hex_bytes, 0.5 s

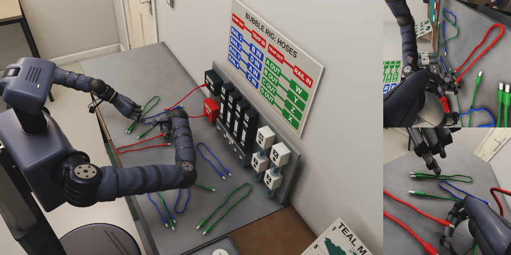R -129 1144 1085, -14 99 -6, -36 0 93, 1, tips 18 35 106, 19 57 108, 7 44 63, -10 41 57, -21 41 52. L -240 1050 1125, 59 71 39, -55 0 83, 38, tips 15 -11 124, 15 -83 125, 6 -44 74, -10 -40 66, -21 -39 59. Base. Camera 1157, 0 71 71, 100 0 0

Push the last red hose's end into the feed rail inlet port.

81280379A800800800FFF80080080080280E8048007FD82E8057FC81D7F980281E8008008008008008009B2800800800800800800800800800800800800800800800800800800
